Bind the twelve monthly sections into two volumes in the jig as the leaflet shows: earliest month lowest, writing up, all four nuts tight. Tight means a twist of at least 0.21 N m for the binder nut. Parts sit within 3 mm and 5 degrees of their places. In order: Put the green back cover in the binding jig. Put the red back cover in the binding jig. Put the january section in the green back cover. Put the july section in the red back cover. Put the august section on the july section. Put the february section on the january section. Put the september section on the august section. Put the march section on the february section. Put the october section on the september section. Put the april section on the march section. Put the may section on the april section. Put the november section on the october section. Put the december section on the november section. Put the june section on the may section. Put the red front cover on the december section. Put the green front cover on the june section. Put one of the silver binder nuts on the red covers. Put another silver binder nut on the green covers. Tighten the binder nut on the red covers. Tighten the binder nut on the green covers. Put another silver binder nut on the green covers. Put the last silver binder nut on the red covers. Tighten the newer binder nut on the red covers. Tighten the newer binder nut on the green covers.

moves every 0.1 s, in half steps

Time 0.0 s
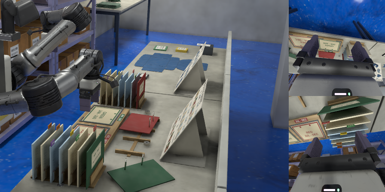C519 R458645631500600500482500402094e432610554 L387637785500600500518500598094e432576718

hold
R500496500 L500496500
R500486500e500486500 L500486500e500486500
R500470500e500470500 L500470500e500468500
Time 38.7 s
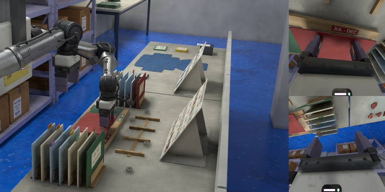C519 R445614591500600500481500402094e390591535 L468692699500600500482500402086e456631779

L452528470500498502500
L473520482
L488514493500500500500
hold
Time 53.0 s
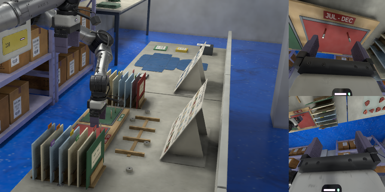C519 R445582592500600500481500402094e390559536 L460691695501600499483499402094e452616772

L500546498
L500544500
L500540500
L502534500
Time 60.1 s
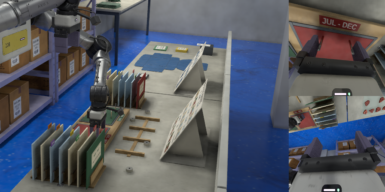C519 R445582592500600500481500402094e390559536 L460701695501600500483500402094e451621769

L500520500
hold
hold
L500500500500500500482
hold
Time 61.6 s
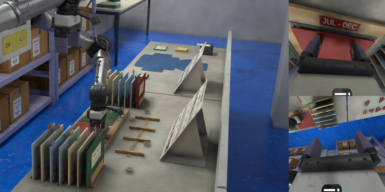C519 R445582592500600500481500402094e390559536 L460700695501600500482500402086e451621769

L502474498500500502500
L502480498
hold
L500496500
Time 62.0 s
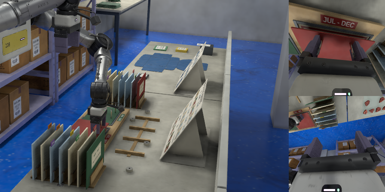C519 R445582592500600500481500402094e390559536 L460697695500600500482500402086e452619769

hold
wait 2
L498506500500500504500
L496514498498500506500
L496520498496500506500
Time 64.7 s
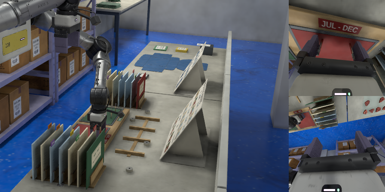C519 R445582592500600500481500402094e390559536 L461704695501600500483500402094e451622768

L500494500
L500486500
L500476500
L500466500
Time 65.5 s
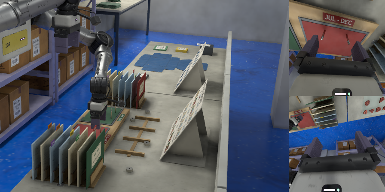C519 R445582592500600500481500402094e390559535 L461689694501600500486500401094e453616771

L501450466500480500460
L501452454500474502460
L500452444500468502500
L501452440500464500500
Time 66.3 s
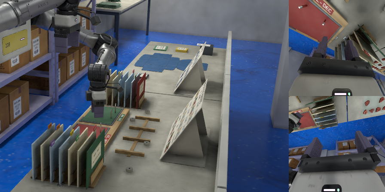C519 R445582592500600500481500402094e390559536 L462669670501600500534500406046e459615753

L499464438502462500500
L499470440502464500500
L499472438500464500500
L499474438500462500500
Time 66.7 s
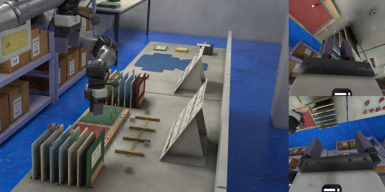C519 R445582592500600500481500402094e390559536 L461662657500600501559501419025e461615740

L499476438500464500500
L499478440500464500500e499494440
L499482440500462500500e497494440
L497486438500462500500
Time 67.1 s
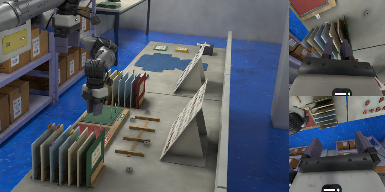C519 R445582592500600500481500402094e390559535 L461658645500600501577501436025e461614726

L495494437498464500500
L495500437498464500500
L495504439498464500500
L493504439498464498500
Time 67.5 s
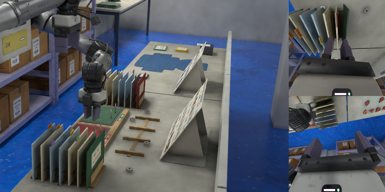C519 R445582592500600500481500402094e390559536 L461658632499600501591501459025e458615713

L492510443500466498500
L494520449500470500500
L497534464498478500500
L498548478498486500500
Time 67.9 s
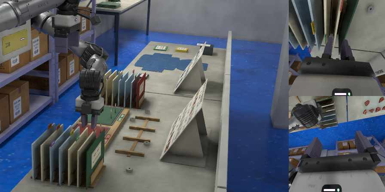C519 R445582591500600500481500402094e390559535 L460662621500600500598500480025e453617703

L499560490
L498564498500498500500
L500556500
L500546500
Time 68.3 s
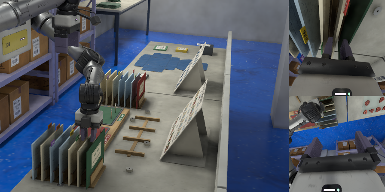C519 R445582592500600500481500402094e390559535 L459675620499600500599501483025e449623701

L500532500
L500520500
hold
hold
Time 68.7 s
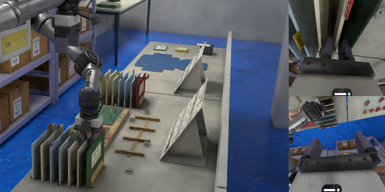C519 R445582592500600500481500402094e390559535 L459680620500600500598500483025e447624700

L500500500
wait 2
L498500502
L496500502
L496500502
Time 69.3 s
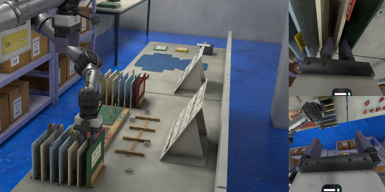C519 R445582592500600500481500402094e390559536 L459680620500600500598500483025e448625701

L496500500
hold
L498500500
L500500502500500500475
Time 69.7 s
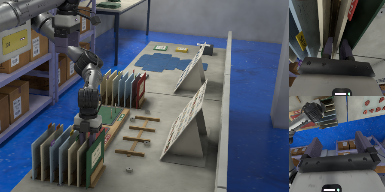C519 R445582592500600500481500402094e390559535 L458680620500600500598500483025e447625701

hold
L500500500
hold
hold
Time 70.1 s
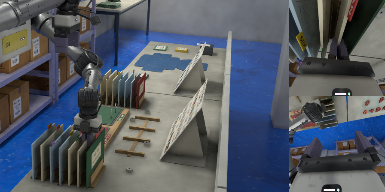C519 R445582592500600500481500402094e390559536 L458680620500600500598500483006e447625701

hold
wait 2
L500490500
L500478502
L502458506e517480509
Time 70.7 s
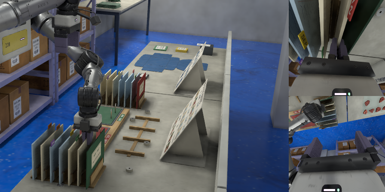C519 R445582592500600500481500402094e390559536 L458679620500600500598500483006e448624701

L503442512
L506428529
L511424545
L515434565
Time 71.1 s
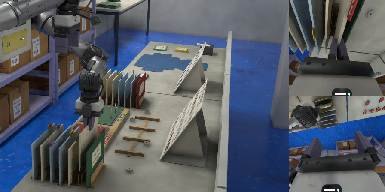C519 R445582591500600500481500402094e390559535 L459664626500600500598500483006e454619708

L516450581
L517470594
L518484602
L522494604
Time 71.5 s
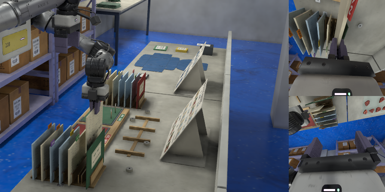C519 R445582592500600500481500402094e390559535 L463656645500600500598500483006e459618727

L522498606498500502500e508494609
L520498608
L520498608500500500500
L517500600498500496500
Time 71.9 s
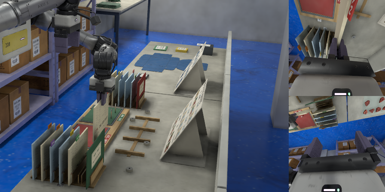C519 R445582592500600500481500402094e390559535 L467655668500600498598500483006e459617750

L515504591497500490500
L510506581493498481500
L505508571492498475500
L501514564490498469500
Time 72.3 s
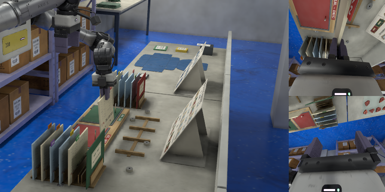C519 R445582592500600500481500402094e390559535 L469657686513599494598487484006e453616770

L502516558489498465500
L500520556489500465500
L500522556489500465500
L502524556489500465500
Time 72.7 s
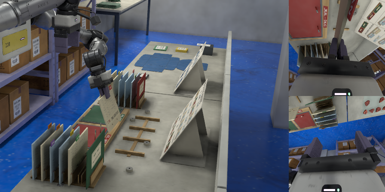C519 R445582592500600500481500402094e390559535 L469661698538592486591460487006e443616786

L502524556489500465500
L504526554489500463500
L504530554491500463500
L504532554491500465500
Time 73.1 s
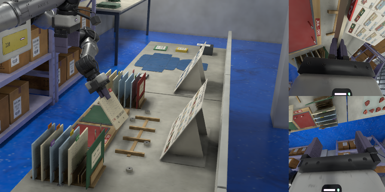C519 R445582592500600500481500402094e390559535 L469667710561577480577437490006e430617799

L502530556493500465500
L493526562494500467500
L483524569496500468500
L470520576498498470500
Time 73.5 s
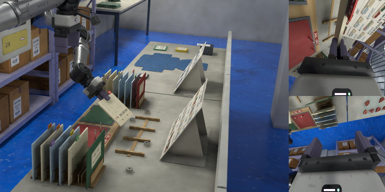C519 R445582591500600500481500402094e390559535 L467673723577559476559420493006e417616809

L462518581500498472500e447474540
L458516583500496474500e453470537
L457516585500496472500
L455516587500494472500
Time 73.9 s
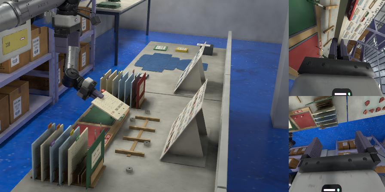C519 R445582592500600500481500402094e390559535 L458677741588542479542409494006e406611817

L455518589500494472500
L459520589498496472500
L462522583498496472500
L471524566498496476500
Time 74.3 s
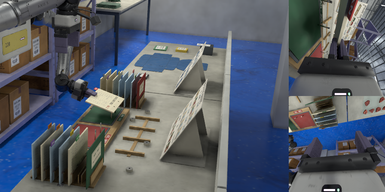C519 R445582592500600500481500402094e390559535 L449681760595523481523403496006e399608821

L478526547498496480500
L488526525497498486500
L495524512499498490500
L500518502
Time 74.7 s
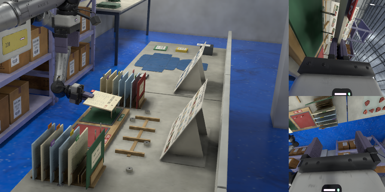C519 R445582592500600500481500402094e390559535 L445687766598512483512401498006e397613819

L500510500500500496500
L500504500
hold
hold
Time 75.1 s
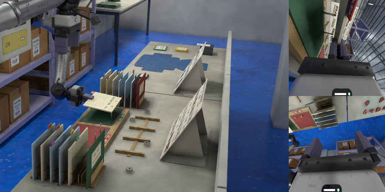C519 R445582592500600500481500402094e390559535 L445688766598510483510401498006e397614818

hold
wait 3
L500502500498502498500
L500504500
L500510500
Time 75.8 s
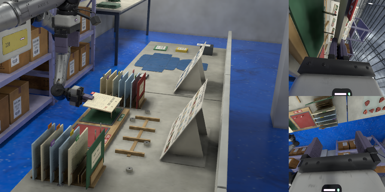C519 R445582592500600500481500402094e390559535 L445689766598510482510400499006e397615818

L500514500
L500516500
L500514500
L500516500
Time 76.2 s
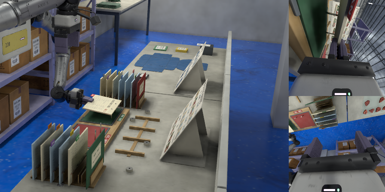C519 R445582592500600500481500402094e390559535 L445692766598510482509400498006e397617817

L500516500e507510492
L500516500
L502514500
hold
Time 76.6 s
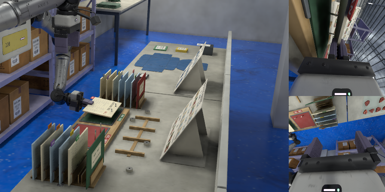C519 R445582592500600500481500402094e390559535 L445696766598510482509400498006e398620815

L500502500
hold
hold
L500508500
L500516500
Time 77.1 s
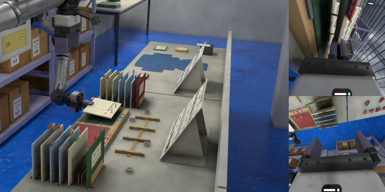C519 R445582592500600500481500402094e390559535 L445697766598510482510400498006e398620815

L500520500
L500522500
L500520500
L500518500500500500510
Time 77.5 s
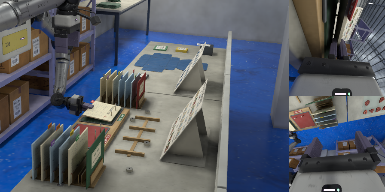C519 R445582592500600500481500402094e390559535 L445701766598510482509400498006e398624813

L500512500500500502507
hold
hold
hold
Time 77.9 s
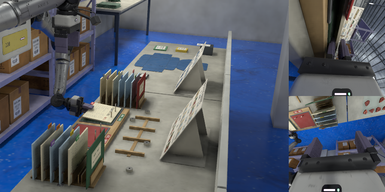C519 R445582592500600500481500402094e390559535 L445702766598510482510401498013e398625812

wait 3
L494500502
L488498503
L474496504
L465490507
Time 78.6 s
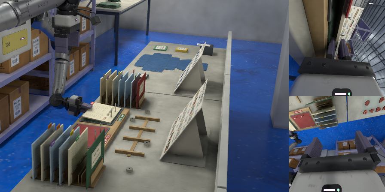C519 R445582592500600500481500402094e390559535 L442702767598510482510401498013e397624813

L465476509502498502500
L475462508502496504512
L503452508503490508500
L532448506505484514500
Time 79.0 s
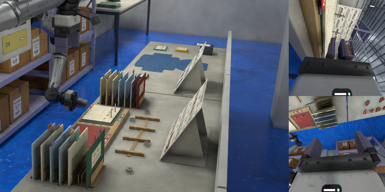C519 R444582592500600500481500402094e390559535 L438695769598514486514401497013e395618817

L558448504508478521500
L574450504512476525500
L580452502512476525500
L578454504512476525500
